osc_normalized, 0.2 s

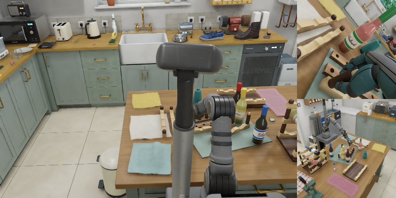R 571 9 75, 5 -3 -100, 100 2 5, 13, tips 13 26 104, 20 52 105, 8 52 105. Base. Camera -539 232 908, 86 2 -51, 0 -100 -4

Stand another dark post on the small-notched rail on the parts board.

[0.000, 0.000, 0.000, 0.000, 0.000, 0.000, 0.99, -0.009, -0.088, 0.050, 0.010, 0.040, 0.019, 0.011, 0.049, 0.032, 0.000, 0.000, 0.000]
